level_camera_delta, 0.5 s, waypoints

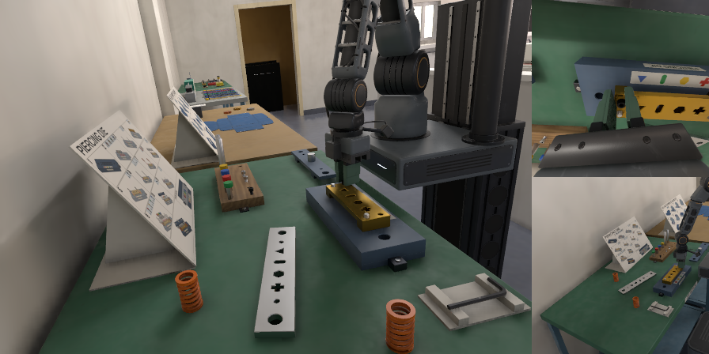R 159 296 746, 0 100 0, 44 0 -90, 17. Base. Camera 371, -4 34 94, 99 11 0

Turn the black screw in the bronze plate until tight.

R491500506500365500500 B500500500
